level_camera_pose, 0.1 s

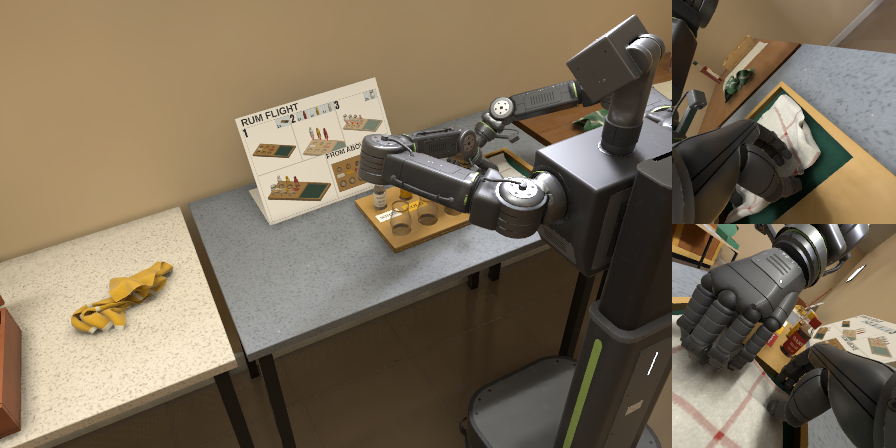R 277 965 1361, -21 97 -14, -88 -25 -40, 25, tips 13 20 104, 18 58 106, 3 58 106, -11 58 102, -23 60 92. L 319 965 1271, -7 100 -2, -91 -7 -41, 24, tips 12 -21 104, 18 -58 106, 3 -58 105, -11 -58 102, -24 -60 92. Base. Camera 991, -6 64 77, 100 9 0
R569741590479597486412475460025t500500500i500500500m500500500r500500500l500500500 L580741568493600498409493459024t500500500i500500500m500500500r500500500l500500500 B500500500

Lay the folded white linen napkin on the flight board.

R569740590479597486412475460026t500498500 L580739568493600498409493459024l501500500
